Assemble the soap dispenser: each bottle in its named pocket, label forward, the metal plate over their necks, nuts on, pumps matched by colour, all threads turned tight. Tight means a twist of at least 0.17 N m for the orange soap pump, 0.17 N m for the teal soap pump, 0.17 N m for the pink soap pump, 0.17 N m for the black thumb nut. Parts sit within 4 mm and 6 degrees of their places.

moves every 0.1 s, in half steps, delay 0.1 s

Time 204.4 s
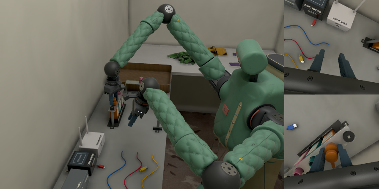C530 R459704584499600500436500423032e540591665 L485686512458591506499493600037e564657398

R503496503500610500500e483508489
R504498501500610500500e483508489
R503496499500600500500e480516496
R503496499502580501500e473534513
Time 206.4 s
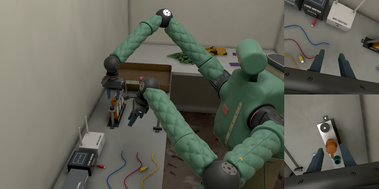C530 R459695584499600501402499520042e538601676 L485686512458591506499493600037e564657398

R503486499501412498500
R503494497501394498500
R503498499500388500500e471550514
R503498499500386500500
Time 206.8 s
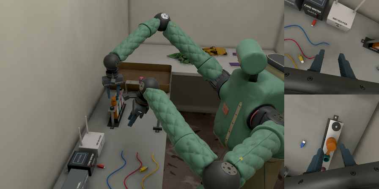C530 R459692584500600500411500454042e535608682 L485686512458591506499493600037e564657398

R503498499500386500500
R503496497500388500500e474542505
R503496497500394500500e479528498
R503498499503396499500
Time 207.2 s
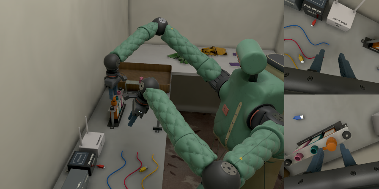C530 R459693584499600500473500404042e532617686 L485686512458591506499493600037e564657398

R503496499502394501500
R503498499500390500500
R503496499500388500500e478536502
R503500499501384498500
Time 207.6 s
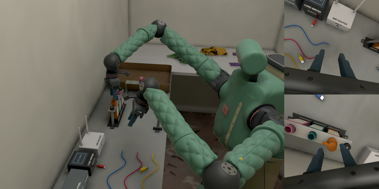C530 R459693584499600500550500414042e531621688 L485686512458591506499493600037e564657398

R503514499503386499500e477538499
R503526499502392501500e478534496
R503536499500412500500e485512490
R503540499500436500500e487504488
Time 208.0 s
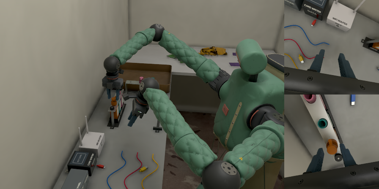C530 R459697584500600501597501477042e528628690 L485686512458591506499493600037e564657398

R504530500500468500500
R503520499500490500500
hold
R503500499500500500485
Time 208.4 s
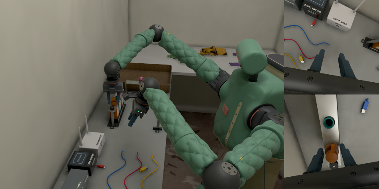C530 R459704584500600500600500498042e527629690 L485686512458591506499493600037e564657398

hold
hold
hold
hold
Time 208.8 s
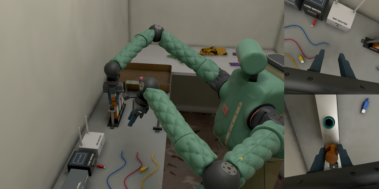C530 R459704584500600500600500498032e527629690 L485686512458591506499493600037e564657398

hold
R503496499500506500494
R503496499500526500500
R503496499500552500500
R503496499501582503500e495486481
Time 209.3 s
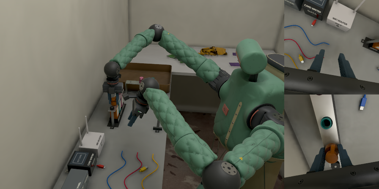C530 R459704584500600500599500485032e527628689 L485686512458591506499493600037e564657398

R503496499501602503500
R501496498499614502500
R501496498499614502500e496474477
R503496499499616502500
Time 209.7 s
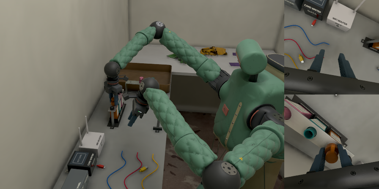C530 R459704584500600500570500429032e529623687 L485686512458591506499493600037e564657398

R503496499499616502500
R501496498499614502500
R501496498500616500500e499470470
R503496499500616500500
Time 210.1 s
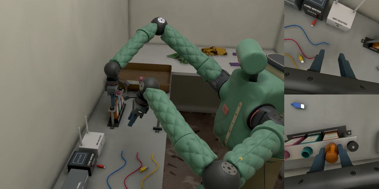C530 R459704584500600500482500402032e531615684 L485686512458591506499493600037e564657398

R502498501501614503500
R502498501501616503500
R502498501501614503500e501464460
R502498501501614503500
